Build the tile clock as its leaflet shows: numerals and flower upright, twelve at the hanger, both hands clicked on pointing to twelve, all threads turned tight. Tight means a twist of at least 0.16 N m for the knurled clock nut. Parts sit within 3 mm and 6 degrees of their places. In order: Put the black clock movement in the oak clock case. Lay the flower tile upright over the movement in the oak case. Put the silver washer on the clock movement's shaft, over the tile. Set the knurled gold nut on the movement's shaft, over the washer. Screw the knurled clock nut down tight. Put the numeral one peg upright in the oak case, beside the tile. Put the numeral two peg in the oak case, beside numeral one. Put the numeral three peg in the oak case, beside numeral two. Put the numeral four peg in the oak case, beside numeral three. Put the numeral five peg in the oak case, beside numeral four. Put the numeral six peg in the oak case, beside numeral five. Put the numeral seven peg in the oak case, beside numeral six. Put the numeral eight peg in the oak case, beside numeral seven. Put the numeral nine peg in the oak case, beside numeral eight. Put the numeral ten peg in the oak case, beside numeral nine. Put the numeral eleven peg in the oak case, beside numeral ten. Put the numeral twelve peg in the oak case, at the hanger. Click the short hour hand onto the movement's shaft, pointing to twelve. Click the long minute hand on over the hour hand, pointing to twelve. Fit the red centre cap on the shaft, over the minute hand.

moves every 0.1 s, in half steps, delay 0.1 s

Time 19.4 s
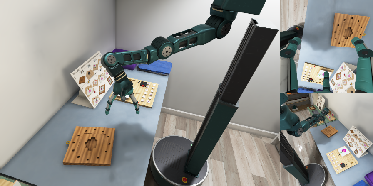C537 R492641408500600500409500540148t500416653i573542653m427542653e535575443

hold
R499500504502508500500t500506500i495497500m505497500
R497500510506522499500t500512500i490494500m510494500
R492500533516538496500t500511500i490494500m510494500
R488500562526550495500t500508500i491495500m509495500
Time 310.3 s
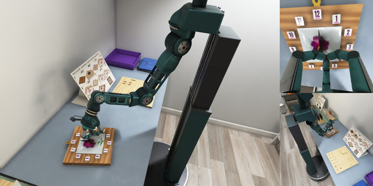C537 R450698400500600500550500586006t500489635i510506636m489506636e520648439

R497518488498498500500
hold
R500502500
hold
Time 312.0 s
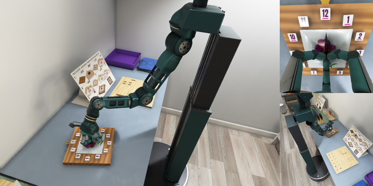C537 R450703398499600499550501587007t500489635i510506636m489506635e519648439

hold
R502504500
R502498500
R500496500
hold
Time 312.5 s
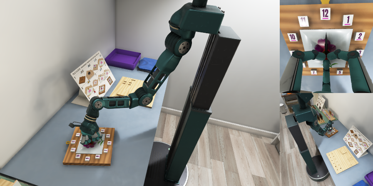C537 R450703398500600500550500587006t500489635i510506636m489506636e520648439

hold
Rt500505496i492495493m508495494
Rt500500499i499500500m501500500
R500498500t500499500i501500500m499500500
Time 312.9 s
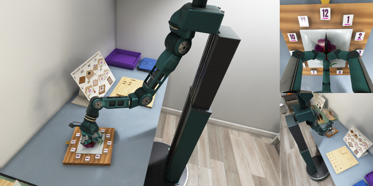C537 R450703398500600500550500587007t500489635i510506636m490506636e519648439

Rt500498500i501501500m498501500
Rt500497500i502501499m498501499
Rt500497500i502501499m498501499
Rt500492501i508504500m493504500
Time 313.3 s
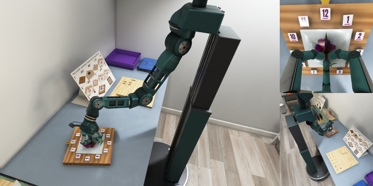C537 R450703398500600499550500587011t500486635i512507636m487507636e519648439

Rt500487501i512507501m489507501
Rt500483503i515509502m485509503
Rt500485507i516509509m484509510
Rt500486513i511507512m488507513
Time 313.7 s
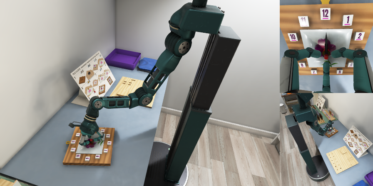C537 R450703398500600499550500587042t500470638i525514638m475515638e519648439

Rt500491511i508505510m492505510
Ri505503506m495503505
Rm498501502
hold
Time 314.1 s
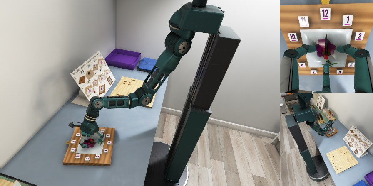C537 R450703398500600499550500587067t500459651i537521650m463521650e519648439

Rt500498501
Rt500498501
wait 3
R500502500
hold
R500488500
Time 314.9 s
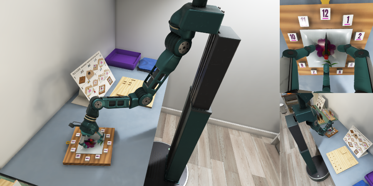C537 R450703398500600499550500587070t500457652i537522651m463522651e519648439

R500464500
R494444501
R480436500
R466432500
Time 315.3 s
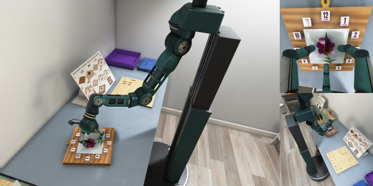C537 R449694398500600499549501587070t500457652i537522651m463521651e517647438

R460426499
R462430499
R468440500
R480460500
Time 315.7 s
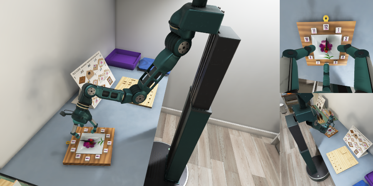C537 R440679398500600499550500587070t500457652i537522651m463521651e507640436

R490482499
hold
hold
hold
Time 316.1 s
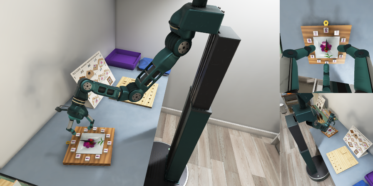C537 R438675398500600499550500587070t500457652i537522651m463521651e506639435

hold
hold
hold
hold
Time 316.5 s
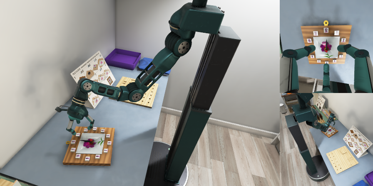C537 R438675398500600499550500587070t500457652i537522651m463521651e506639435

hold
hold
hold
hold
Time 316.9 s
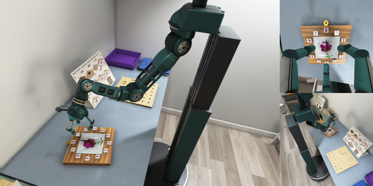C537 R438675398500600499550500587070t500457652i537522651m463521651e506639435

done
